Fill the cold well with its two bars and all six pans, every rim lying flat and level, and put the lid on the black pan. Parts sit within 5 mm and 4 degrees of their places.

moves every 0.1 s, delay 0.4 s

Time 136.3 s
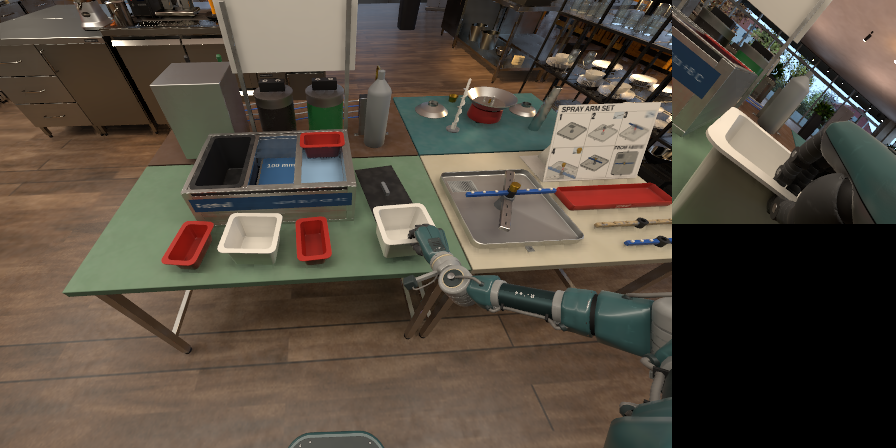C549 R552652369490580560487439579000t515540624i521555625m504554625r488559621l472551609e609582272 E498549

R472448505502502500500e497486511
R458458507502501500500i499489496l499500500e488494524
R448470509503501500500e481500534
R443482509503501500500e473507540
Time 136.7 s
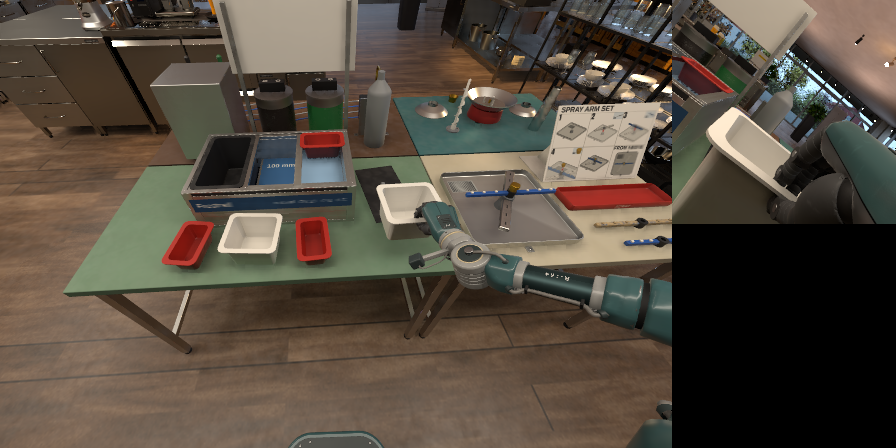C549 R552629369491579561489438578000t515540624i521555625m504554625r488559621l472551609e614571268 E498549

R440491510502502500500e466510544
R439496510502502500500e462512543
R439498509502501500500e457512541
R439499509503501500500e454511538
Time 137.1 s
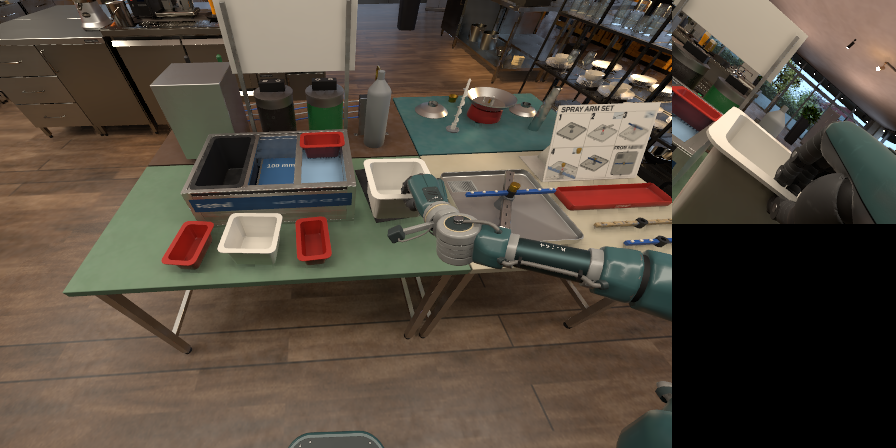C549 R538612371493577563491436577000t515540624i520555625m504554625r488559621l472551609e610568277 E498549

R439499509e451513534
R439499509502502501500e448512531
R440498509502502501500e446510527
R440498509503501500500e445508523
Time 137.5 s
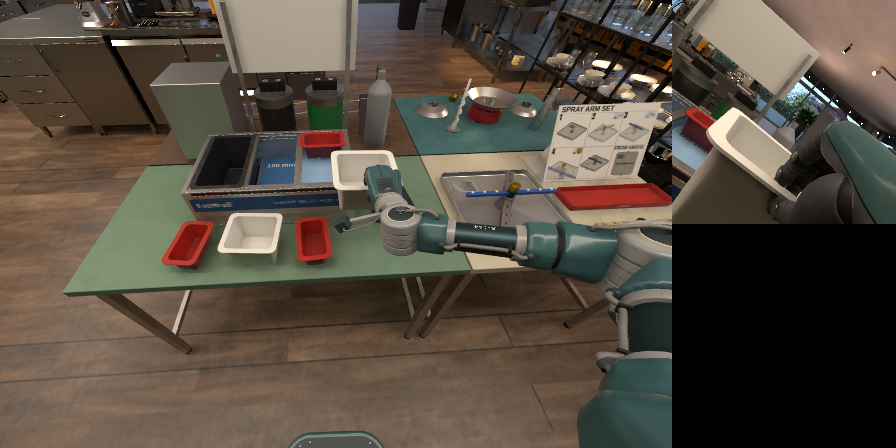C549 R514610375494576565492435576000t515540624i520555625m504554625r488559621l471551609e595572294 E498549

R440499509503501500500e443508519
R441499509e443506515
R445499508502501500500e445506510
R455498506502501500500e453504506
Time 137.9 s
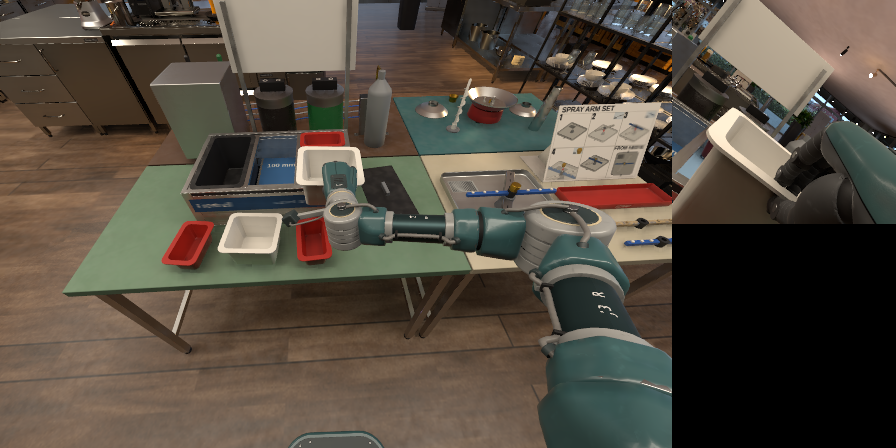C549 R490610380495575566495434575000t515540624i520555625m504554625r488559621l471551609e574576307 E498549

R468499503
R481499502
hold
hold
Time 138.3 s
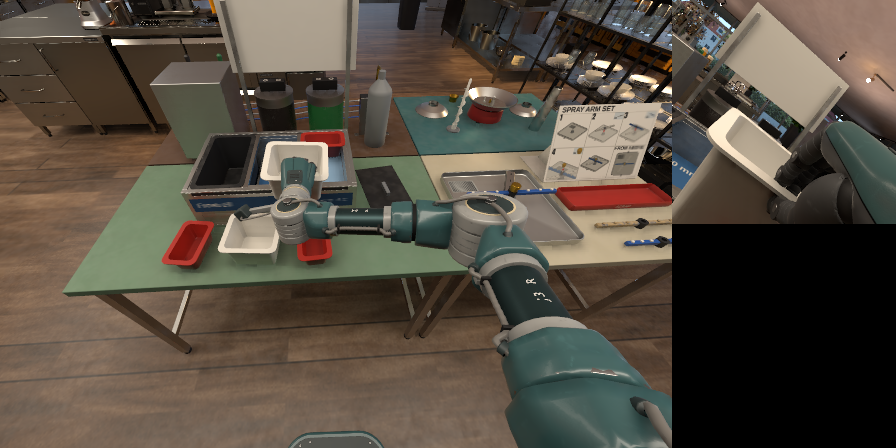C549 R467610384496573568496432573000t515540624i520555625m504554625r488559621l471551609e552579313 E498549

hold
R499499498501500500500
hold
Rt501516494i500489496l501500500
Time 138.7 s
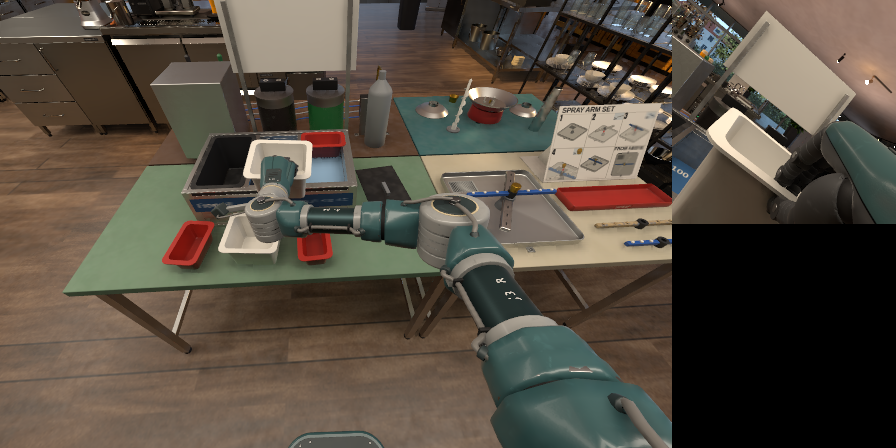C549 R458610385496573568496431573000t515540624i520555625m504554625r488559621l471551609e543580314 E498549

B504501500
B510502500
B518504500
B526505500
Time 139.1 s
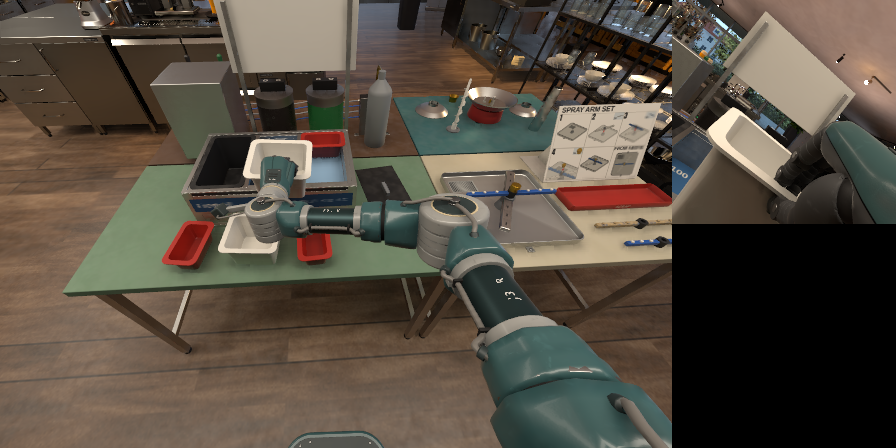C549 R458610385496573569496431572000t515540624i520555625m504554625r488559621l471551609e542580314 E498549

B533507500
B539508500
B544510500
B548510500
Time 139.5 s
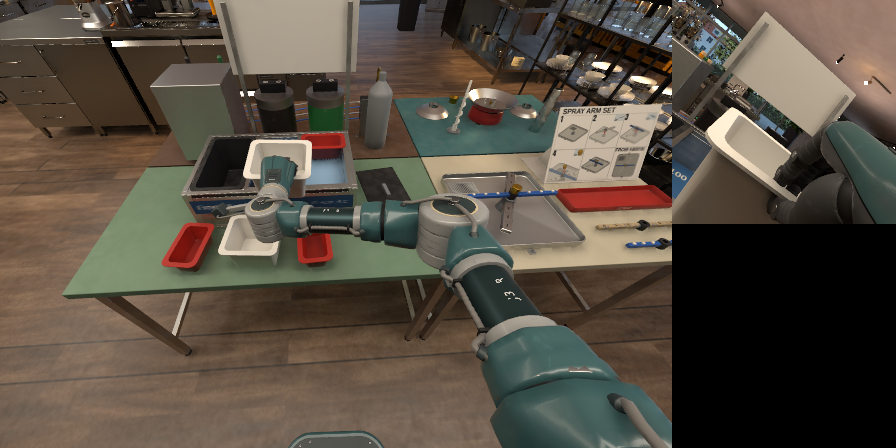C549 R458610386496572569496431572000t515539624i521555626m504554625r488559621l472552609e542580315 E498549

B551511499
B552511499
B554511499
B554511500
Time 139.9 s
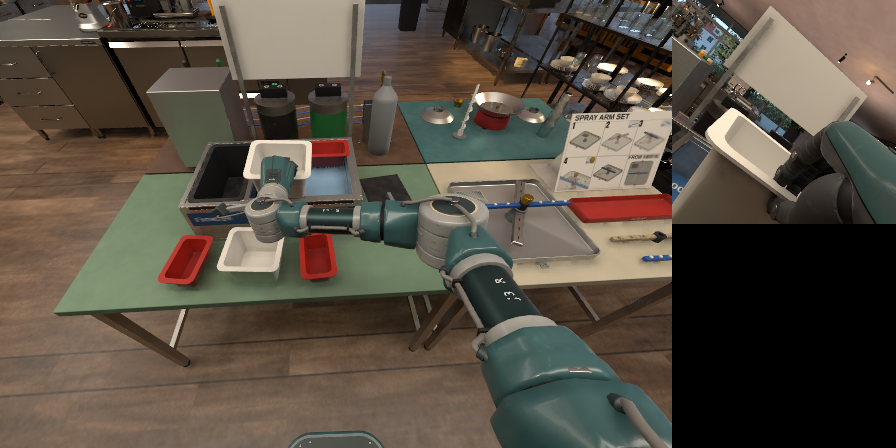C549 R458610386496573569496431572000t515539624i521555626m504554625r488559621l472552609e542580314 E498549

Rl499500500 B553511500
B550511500
B546510500
B542509500
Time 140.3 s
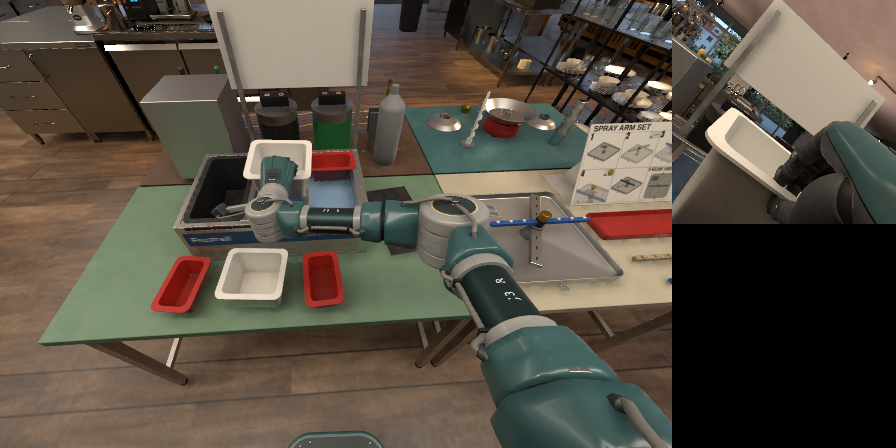C549 R458610385496573569496431572000t515539624i521555626m504554625r488559621l472552609e542580314 E498549

R500498498 B536507500
B530506500
B523505500
B516504499
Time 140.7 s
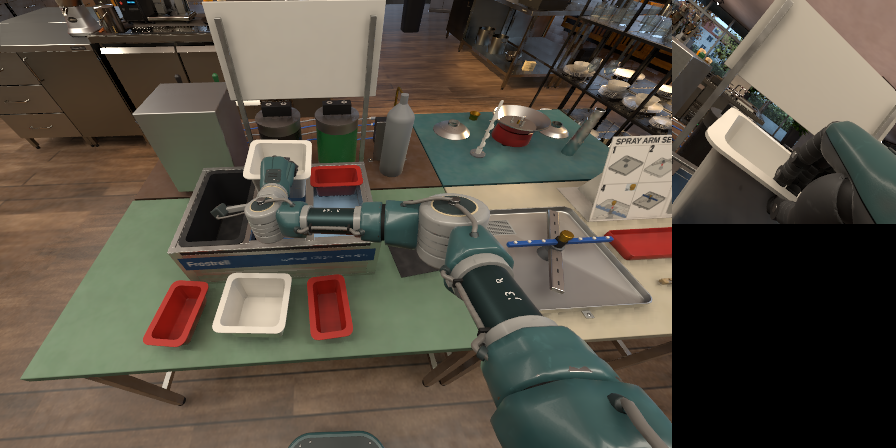C549 R458610385496573569496431573000t515539624i521555626m504554625r488559621l471552609e543580313 E498549

B509502499
hold
hold
hold
